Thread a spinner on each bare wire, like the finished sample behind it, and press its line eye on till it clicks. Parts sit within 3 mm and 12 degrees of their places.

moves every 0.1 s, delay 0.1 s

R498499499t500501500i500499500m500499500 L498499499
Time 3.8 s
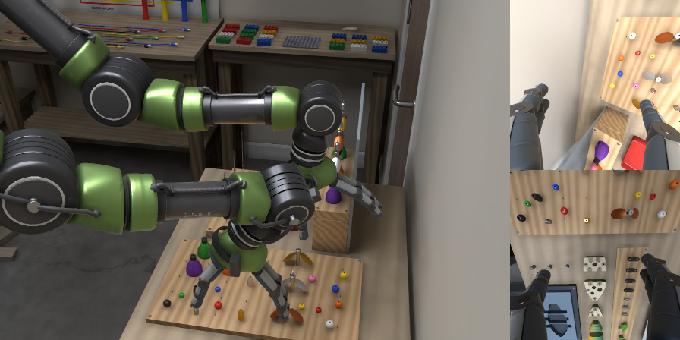C532 R494678431500600500599500489126t500425646i512574647m488574647e433597403 L539666473548588494413548510126t500575645i512426647m488426647e442603484

R499498500501498499500t500509500i500491500m500491500 L499498499
R502498501502496497500t500512500i500488500m500488500 L499497499500500499500
R505497503505492495500t500511500i500489500m500489500 L498495500500500497500
R508495505507487492500t500510499i500490499m500490499 L497494500500500496500
R508493506509484490500t500511500i500489500m500489500 L497493500499500495500
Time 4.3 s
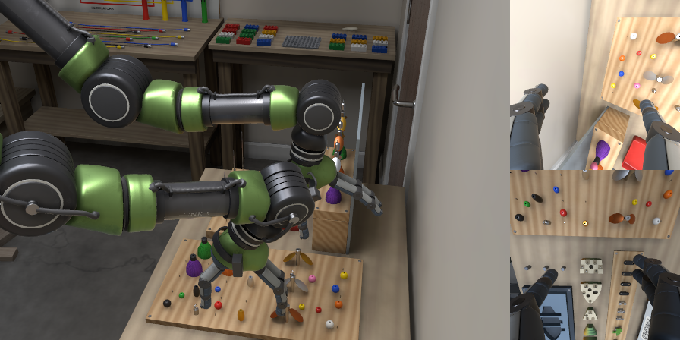C532 R496678432504600504600497495107t500437646i512561647m488561647e432598403 L540665473549587494414549510126t500575645i512426647m488426647e441604484

R508492506509482489500t500511500i500489500m500489500 L497492499499500495500
R508491505508482489500t500512500i500488500m500488500 L497491500499500495500
R507491504508482490500t500511500i500489500m500489500 L497491499500500495500
R506490504508481490500t500511500i500489500m500489500 L497491500500500495500
R505489503507481490500t500511500i500488500m500488500 L496491500500500495500
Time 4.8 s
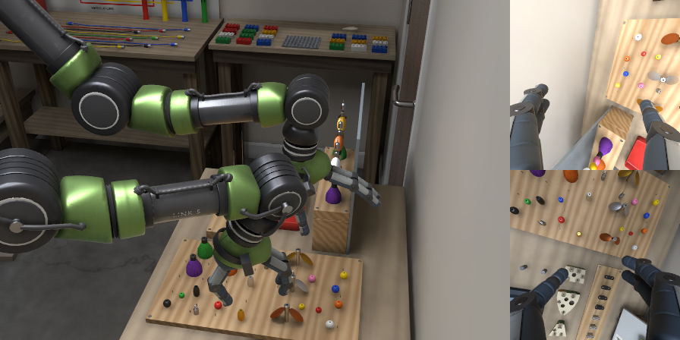C532 R500674435516597520596480521074t500454646i512545647m488545647e427603401 L539662473556583494418556509126t500575645i512426647m488426647e436608484

R504488502506481490500t500512500i500488500m500488500 L495490500499500495500
R502488500505481490500t500512500i500488500m500488500 L495490500499500495500
R500487498505480490500t500505499i500496499m500496499 L494490500499500495500
R498487497505480490500t500516496i500487497m500487497 L494489500500500495500
R498486495504480490500t500504499i500497499m500497499 L493489500500500495500
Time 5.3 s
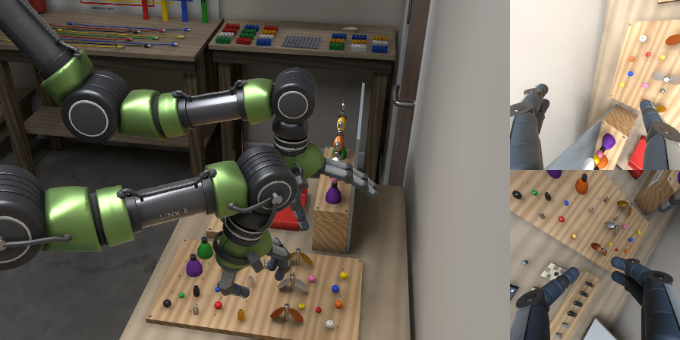C532 R502669436522591535581463546046t500468645i512531646m488531646e422608399 L537658473562578493422562509126t500575645i512426647m488426647e431612485

R497487493503480490500t500515496i500488498m500488498 L493489500499500495500
R495486491502480490500t500496502i500502502m500502502 L493490500499500495500
R494486489501479491500 L493489500499500495500
R492486487500479491500 L493490500500500495500
R491486485500479491500i500503500m500503500 L492489500500500495500
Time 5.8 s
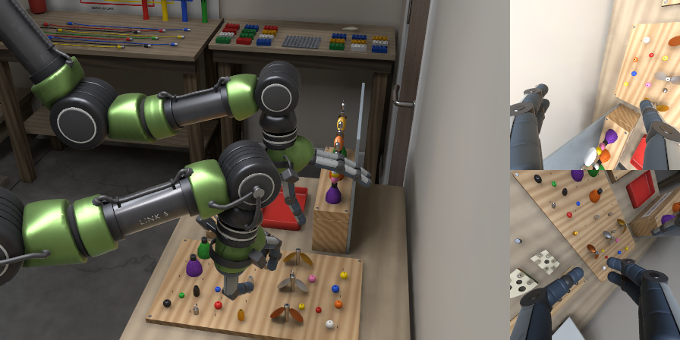C532 R501662433522586547553450568037t500472645i512527647m488527647e415613395 L535653473568573492428569508126t500575645i512426647m488426647e425616486

R489487482499479491500 L492490500500500495500
R488486478498479492500 L492490500499500496500
R487487475496479492500 L492490501499500496500
R485487472495479492500 L491490501499500496500
R484487468494480492500 L491490501500500496500
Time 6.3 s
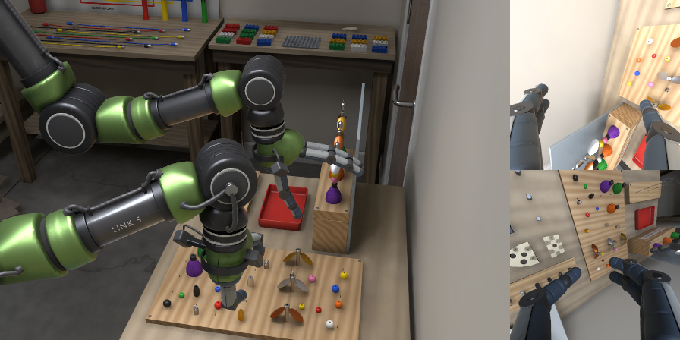C532 R496657424517585550524447581040t500471646i512528646m488528646e409617392 L532649474572568491432573508126t500575645i512426647m488426647e420618486

R481488463493480493500 L491491500500500496500
R480488457492480494500 L491491500500500496500
R478488452490480494500 L491491500500500496500
R476489448489481495500 L491491501500500496500
R474490445488483497500 L491490501499500496500
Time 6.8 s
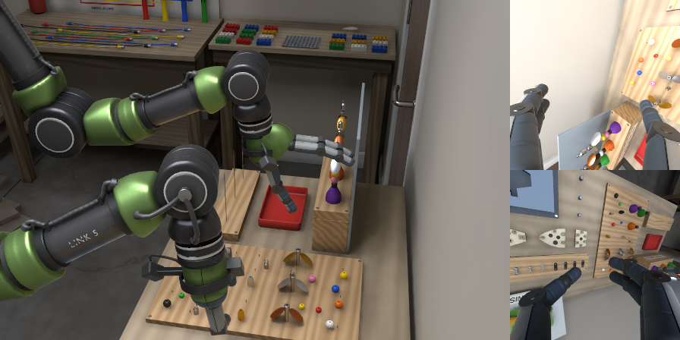C532 R488652405511589544492457590040t500471646i512528646m488528646e400622386 L529645474576564491437577508126t500575645i512426647m488426647e415621487

R473491444487485498500 L490491501499500497500
R473491444487488499500 L490492501499500497500
R472492444487490500500 L490492501500500497500
R471493444487492501500 L489493501500500497500
R470494445488493502500 L489493501500500497500
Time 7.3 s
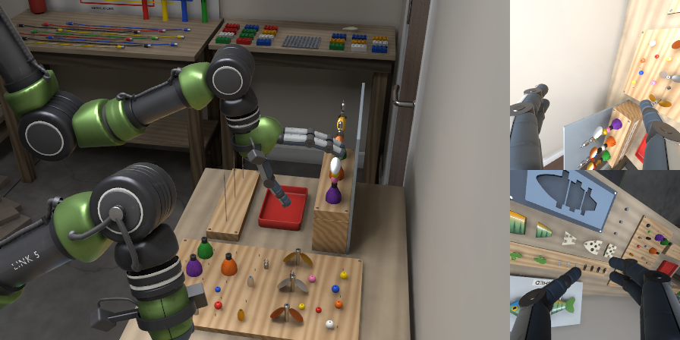C532 R477648379506596528472475592040t500471646i512528646m488528646e390625381 L525641474580560491440580507126t500575645i512426647m488426647e410623487

R470494445488495503500 L489493501500500497500
R468494446489496504500 L488495502500500497500
R467495447489498504500 L488497502
R470496455491499504500 L489499502
R476497465493500503500 L492501501500500499500
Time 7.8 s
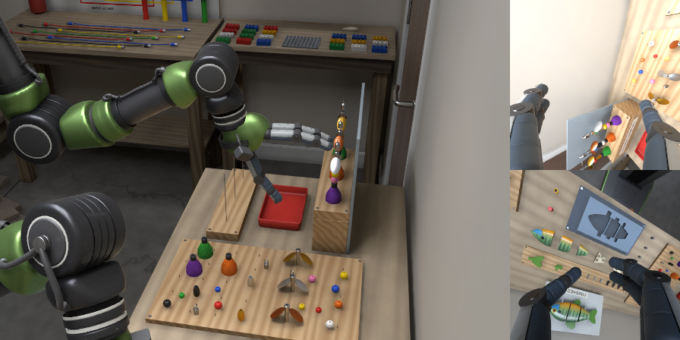C532 R463645354500599512466489593040t500471646i512528646m488528646e382627379 L520639475582557491444582507126t500575645i512426647m488426647e405624488

R485498479495500502500
R492499490 L498501500
hold
hold
hold
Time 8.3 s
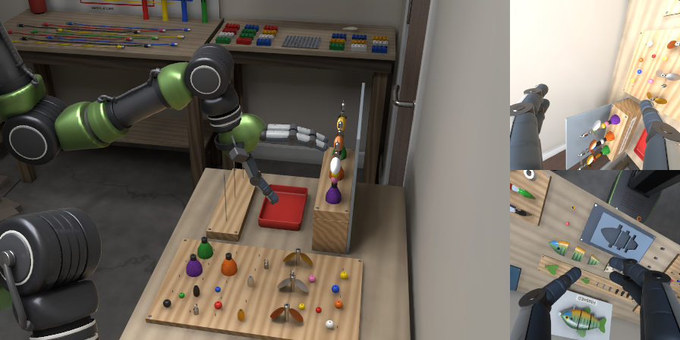C532 R458645346498600506466493594040t500471646i512528646m488528646e378627378 L519640475582556491444583507126t500575645i512426647m488426647e402625488

hold
hold
L498499501
R498499501 L497499501
hold
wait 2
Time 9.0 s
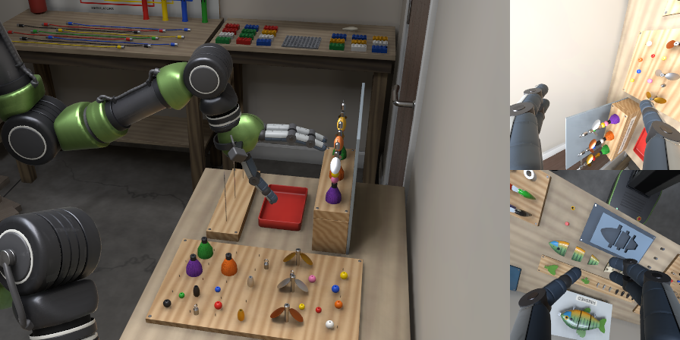C532 R458645347498600506466494594040t500471646i512528646m488528646e378627378 L518639475582556491444583507126t500575645i512426647m488426647e402625488

B500501501
B501507507
B503517517
L500500503499500500500 B505529529
L501501507 B507539540
B508549549
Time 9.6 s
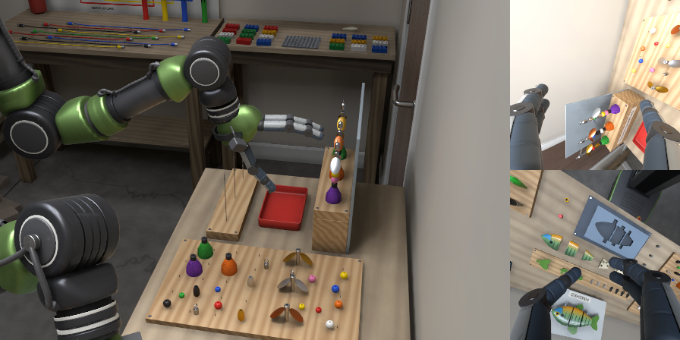C532 R463645356498600507462493592040t500471646i512528646m488528646e383627386 L518639487583556495444583505126t500575645i512426647m488426647e402625497

B509556556
B509561561
B509563564
B509563564
B509562563
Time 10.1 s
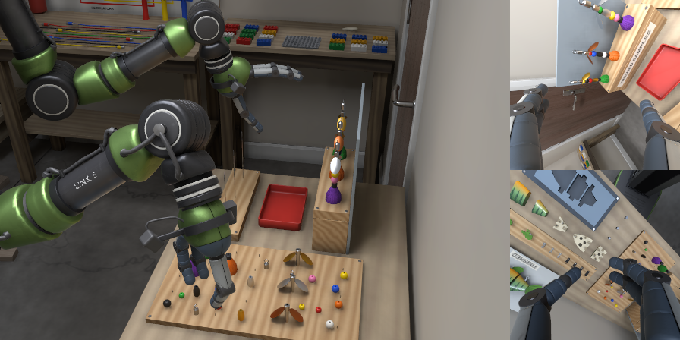C532 R485645414496600505443493582040t500471646i512528646m488528646e399627424 L510640554582556512444583492126t500575645i512426647m488426647e394625536

B508558560
B508552554
B507544545
B506536536
B504525525
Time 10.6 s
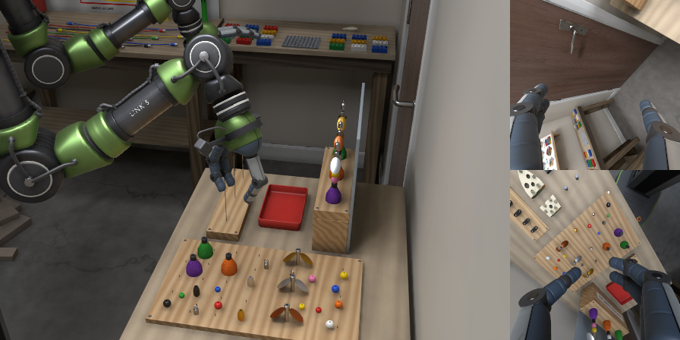C532 R493645473495600504427494568040t500471646i512528646m488528646e408627463 L488640615578556529447583480126t500575645i512426647m488426647e379625572

B503513514
hold
hold
hold
hold
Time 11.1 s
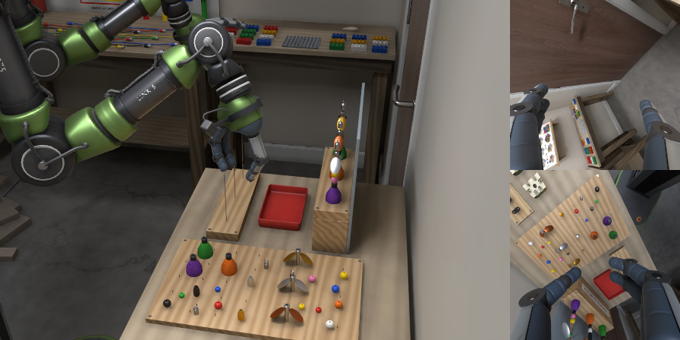C532 R494645485495600504424493565040t500471646i512528646m488528646e409627473 L482639626576556533448583478126t500575645i512426647m488426647e375625580

hold
hold
hold
hold
hold
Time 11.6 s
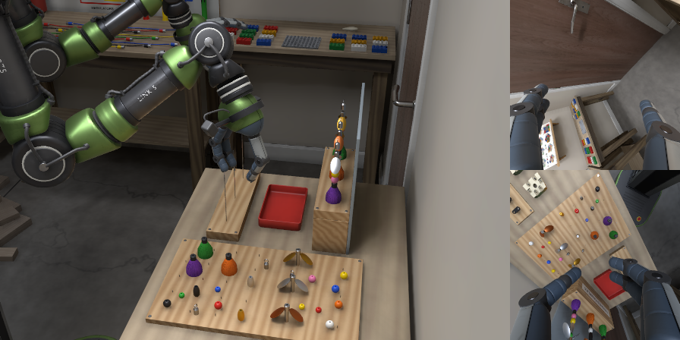C532 R493645486495600504424494565040t500471646i512528646m488528646e409627473 L482640627576556533448583478126t500575645i512426647m488426647e375625580

hold
hold
hold
R499501500 L499502501
R499508500e501509500 L499508500e501509500
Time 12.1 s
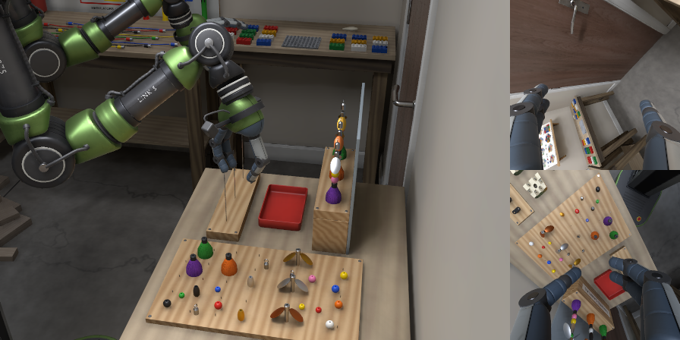C532 R493645485495600504424493565040t500471646i512528646m488528646e409627473 L482639626576556533448583478126t500575645i512426647m488426647e375625580

R499517500e501518500 L499517500e501518500
R499524500e501525500 L498524499e501525500
R499525500e501526500 L499524499e501526500
R499521500e502523500 L499520500e501522501
R499512499e501514500 L499512500e502514501
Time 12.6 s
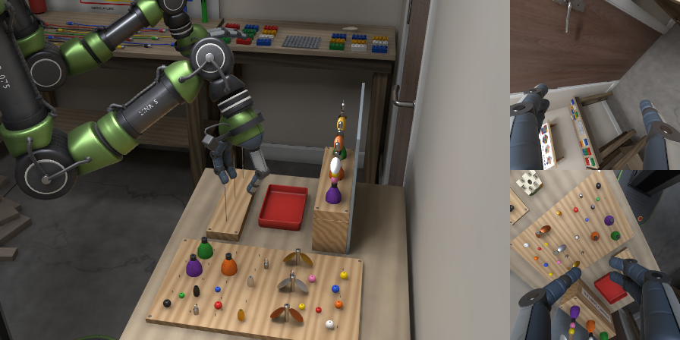C532 R493653485495600504424493565040t500471646i512528646m488528646e409635473 L482647627576556533448583478126t500575645i512426647m488426647e374633580

hold
hold
R498500500
hold
hold
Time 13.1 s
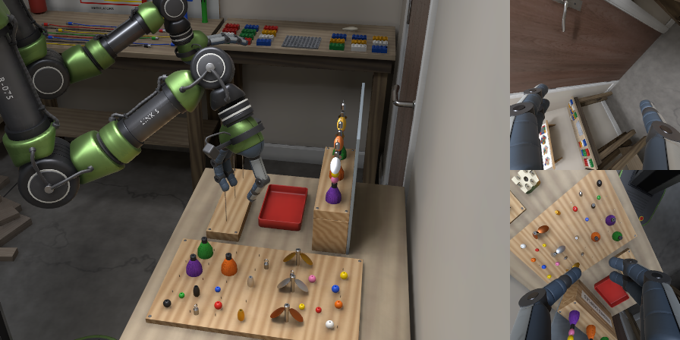C532 R493656485495600504424494565040t500471646i512528646m488528646e409638473 L482650627576556533448583478126t500575645i512426647m488426647e375636580

hold
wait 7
R495504499500498500500t500509500i500492500m500492500
R489510499500496500500t500504499i500498500m500498500
R480521499500492500500t500514496i500490498m500490498
R472530499500490500500t500505500i500495500m500495500
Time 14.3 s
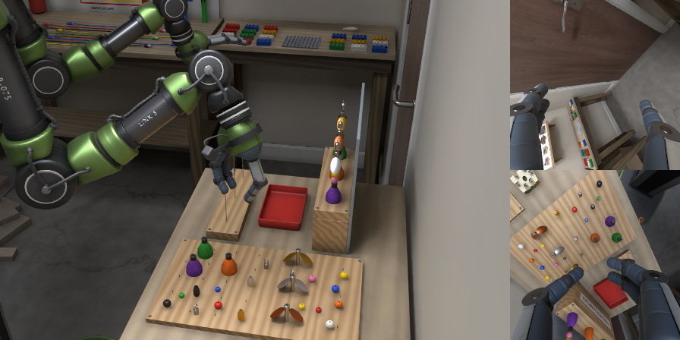C532 R492658485495600504423493563031t500476646i512524646m488524646e407639472 L482650627576556533448583478126t500575645i512426647m488426647e375636580

R466539499500488500500t500503501
R462543498500487500500t500500502i500497501m500497501
R462545498501489500500t500506498i500495499m500495499
R465544498501492500500t500518492i500486495m500486495
R473537499t500504499i500497499m500497499
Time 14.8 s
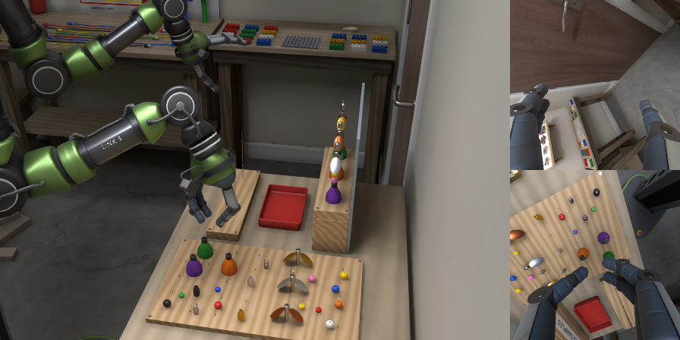C532 R478674484494600503413493548019t500482645i512518646m488518646e386638466 L482650627576556533448583478126t500575645i512426647m488426647e375636580

R480529499t500494502i500502501m500502501
R488519499t500489505
R493512499i500504502m500504502
R498506500
R499504500
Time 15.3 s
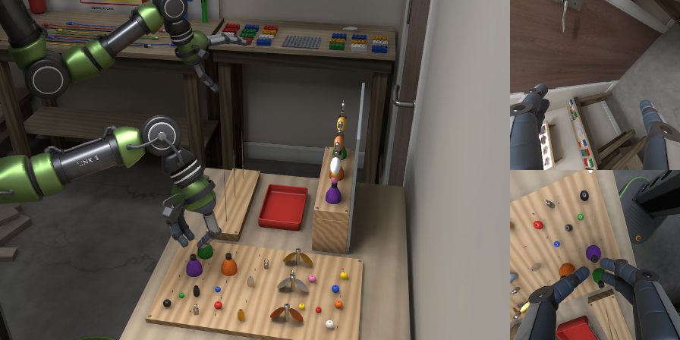C532 R469687484494600503411493545017t500483645i512516646m488516646e376636462 L482650627576556533448583478126t500575645i512426647m488426647e375636580

hold
hold
hold
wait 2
R499504499
R499509499
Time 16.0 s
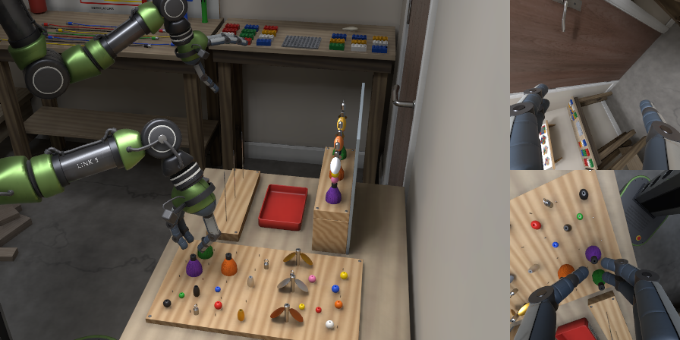C532 R469688484494600503411493545018t500482646i512517647m488517647e376636462 L482650627576556533448583478126t500575645i512426647m488426647e375636580

R499514499
R499515500
R499514500
R499510500
hold
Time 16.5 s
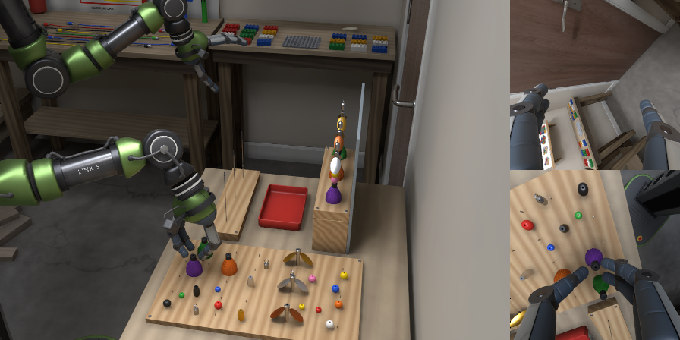C532 R469694484494600503411493546018t500482646i512517647m488517647e376636462 L482650627576556533448583478126t500575645i512426647m488426647e375636580

hold
hold
Rt500505500i500496500m500496500
Ri500495500m500495500
Rt500506500i500495500m500495500
Rt500506500i500495500m500495500
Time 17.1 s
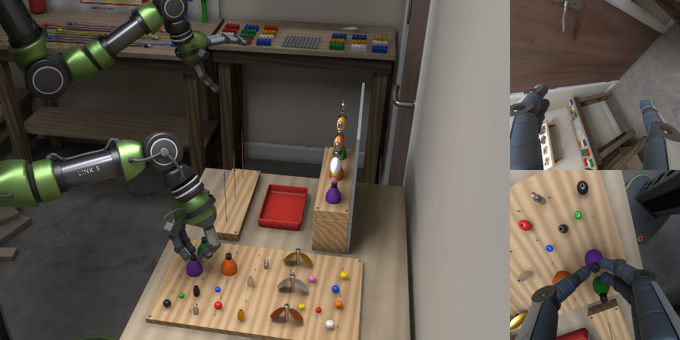C532 R469695484494600503411493546011t500486646i512514647m488514647e375636462 L482650627576556533448583478126t500575645i512426647m488426647e375636580

Rt500506500i500495500m500495500
Rt500501500i500499500m500495500
Rt500499499m500495500
Rt500503499i500497499m500499500
Rt500507498i500495498m500499499
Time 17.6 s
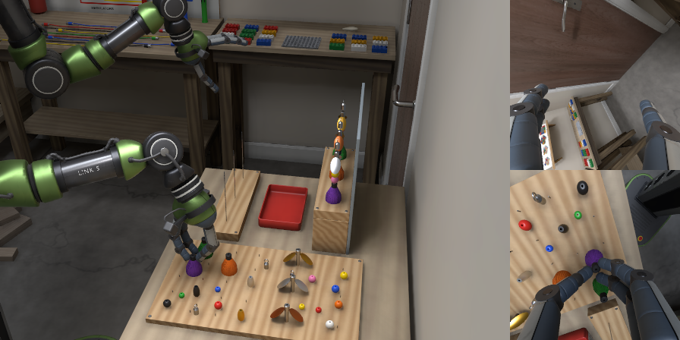C532 R469695484494600503411493546005t500488646i512513647m488507647e375636462 L482650627576556533448583478126t500575645i512426647m488426647e375636580

hold
Rt500505498i500495498
hold
Rt500503499
R499498499
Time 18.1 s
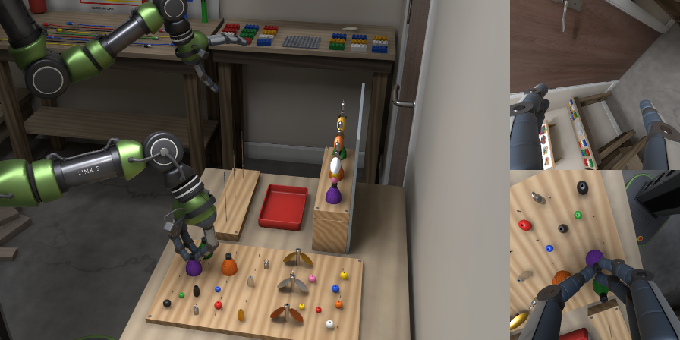C532 R469695484494600503411493546002t500491645i512513647m488507646e375636462 L482650627576556533448583478126t500575645i512426647m488426647e375636580

R499496499
R499492500
R499486501
R501473505
R503460510
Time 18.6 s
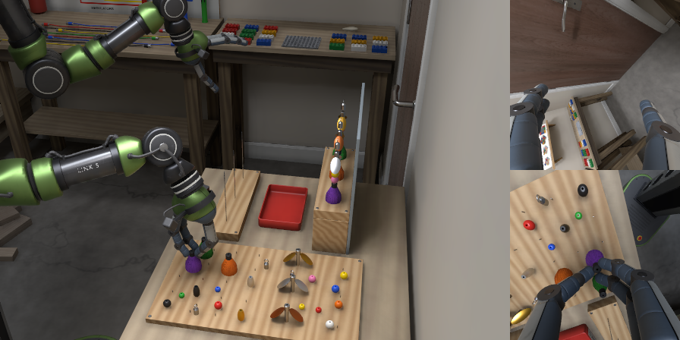C532 R469692484494600503411493546002t500491646i512513647m488507646e375636462 L482650627576556533448583478126t500575645i512426647m488426647e375636580

R507451518500498500500
R510448527500496500500
R513450534500493500500
R515454540500491500500
R516459544500489501500
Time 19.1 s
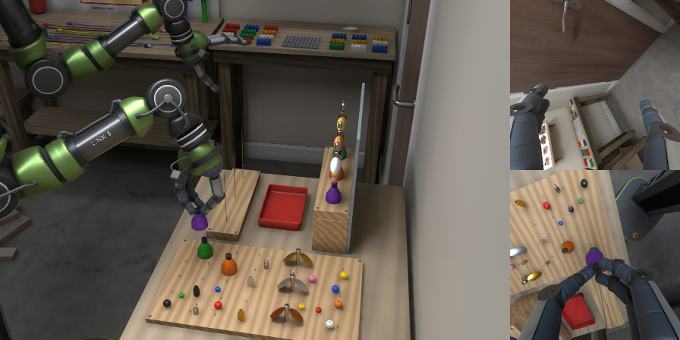C532 R474670495494600503409494540002t500491646i512513647m488507646e385638464 L482650627576556533448583478126t500575645i512426647m488426647e375636580

R517462547500488501500
R518467549500490500500
R517473549500493500500
R515482543
R512491533
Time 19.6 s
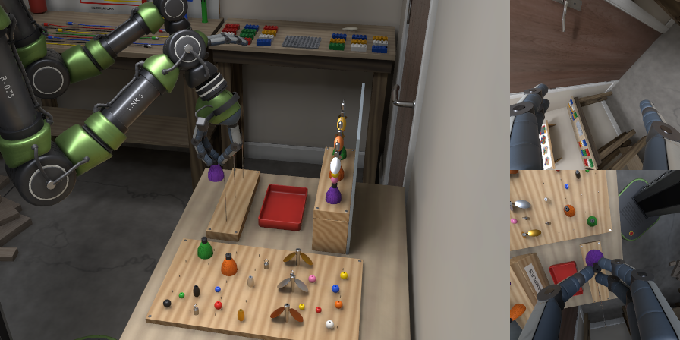C532 R481655517493600501404493527002t500491646i512513647m488507646e404639474 L482650627576556533448583478126t500575645i512426647m488426647e375636580

R507499520501500500500
R503504510
R500504503
R500503501
hold
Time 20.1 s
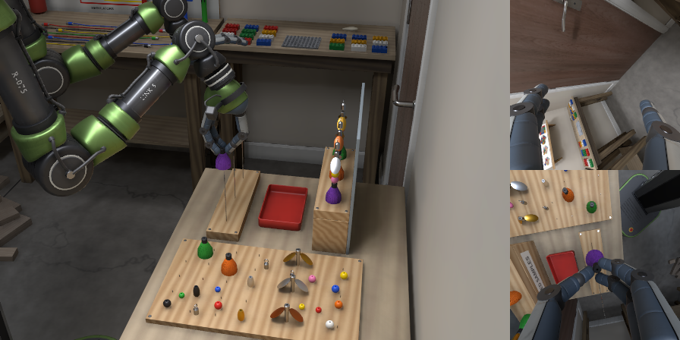C532 R484655524493600502404493526002t500491646i512513647m488507646e410637480 L482650627576556533448583478126t500575645i512426647m488426647e374636580

hold
R499500499
hold
hold
hold
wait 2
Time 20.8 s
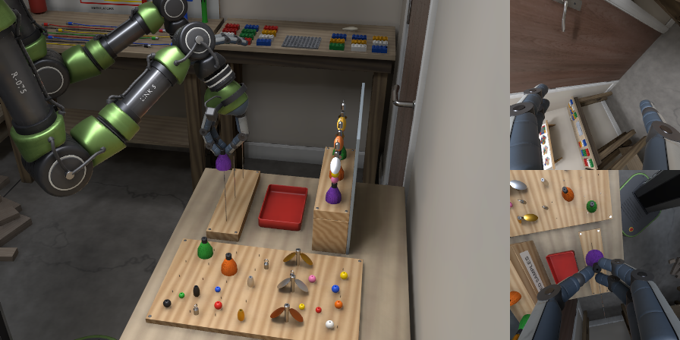C532 R484656524493600502404493526002t500491646i512513647m488507646e410638480 L482650627576556533448583478126t500575645i512426647m488426647e375636580

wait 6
R499502499
R500504499
R500506498
R499505499
R499504499
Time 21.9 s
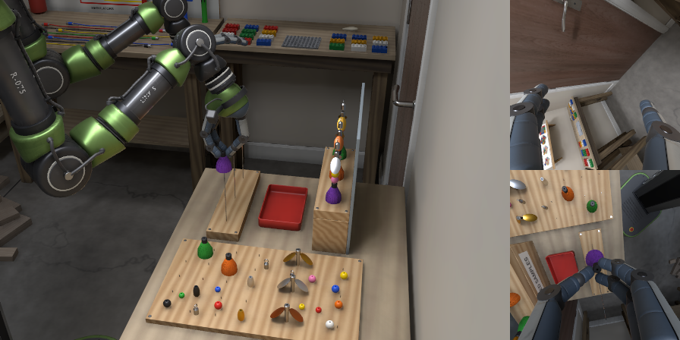C532 R484657524493600502404493526002t500491646i512513647m488507646e410638480 L482650627576556533448583478126t500575645i512426647m488426647e375636580

R499504499
R499504499
R499504499
hold
hold
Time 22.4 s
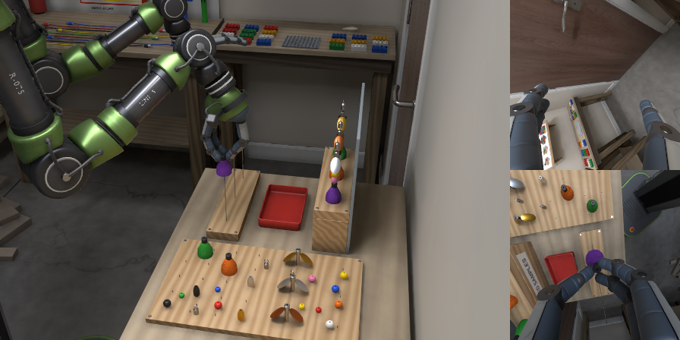C532 R484659524493600502404493526002t500491646i512513647m488507646e409638479 L482650627576556533448583478126t500575645i512426647m488426647e375636580

hold
R499506500
R499515500
R499526499
R499533499
R500539499
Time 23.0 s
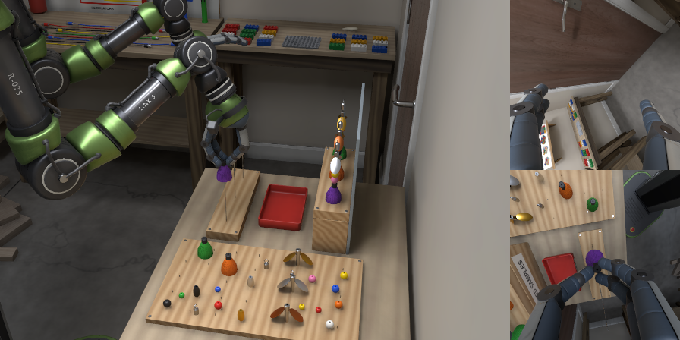C532 R484664524493600502404493526002t500491646i512513647m488507646e408638478 L482650627576556533448583478126t500575645i512426647m488426647e375636580

R499542499
R499542499
R499539499
R499533499
R499525499
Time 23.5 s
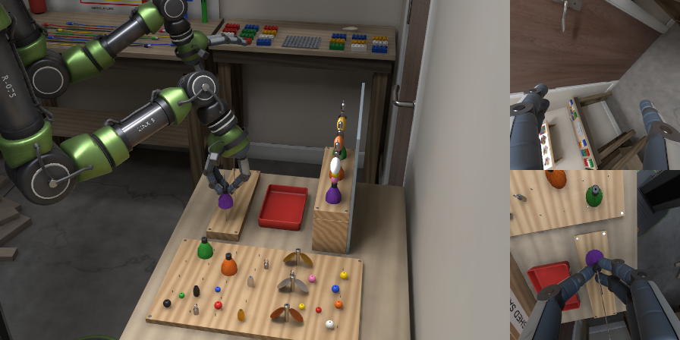C532 R485683524493600502404493526002t500491646i512513647m488507646e404639475 L482650627576556533448583478126t500575645i512426647m488426647e375636580

R499514500i500493498
hold
hold
hold
Rt500503499i500495498
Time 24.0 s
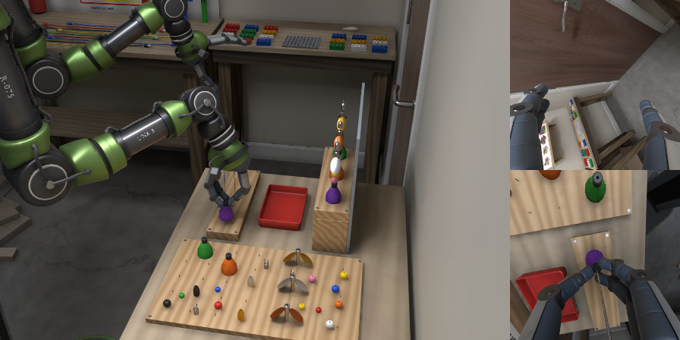C532 R484689524493600502404493526002t500491646i512513647m488507646e403639474 L482650627576556533448583478126t500575645i512426647m488426647e375636580

Rt500501500i500498500
Rt500499500i500501500m500501500
Rt500498500i500502500m500503500
Rt500496499i500503499m500504500
Rt500496499i500504499m500505500
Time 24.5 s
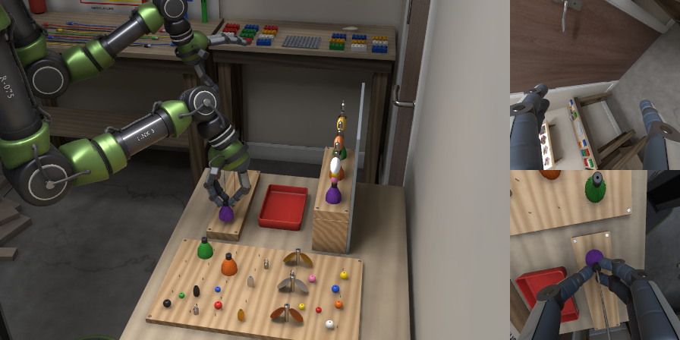C532 R484689524493600502404493526006t500489646i512514648m488508646e403639474 L482650627576556533448583478126t500575645i512426647m488426647e375636580

Rt500493499i500505499m500508500
Ri500502500m500507501
Rt500496500
Ri500499500
R499498499
R499492499
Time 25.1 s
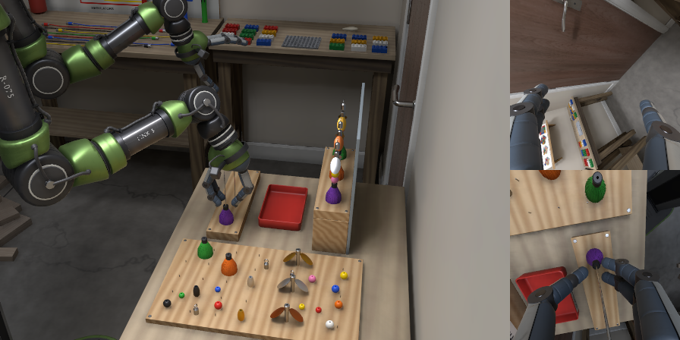C532 R484689524493600502404493526019t500482645i512518647m488517647e403639474 L482650627576556533448583478126t500575645i512426647m488426647e375636580

R499483499
R499467500
R500452499
R500441497
R500439492
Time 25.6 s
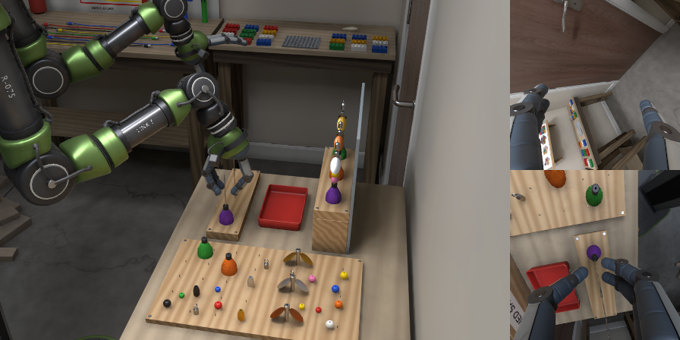C532 R485679524493600502404493526019t500482645i512518647m488517647e404639475 L482650627576556533448583478126t500575645i512426647m488426647e375636580

R500447481
R501462468
R501487454
R502509445
R502527443
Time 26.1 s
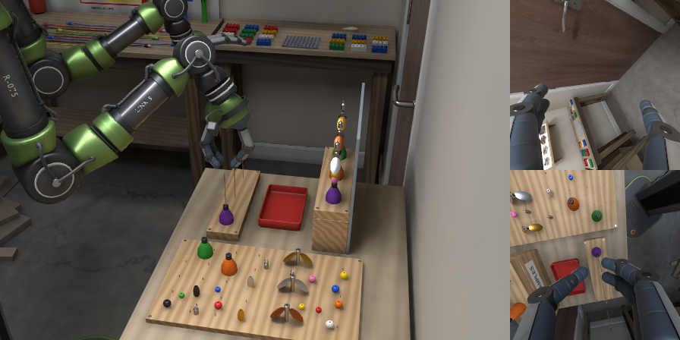C532 R485659514493600502404493526019t500482645i512518647m488517647e406638475 L482651627576556533448583478126t500575645i512426647m488426647e375636580

R502537446
R501545452
R501548458
R500545468
R500538478
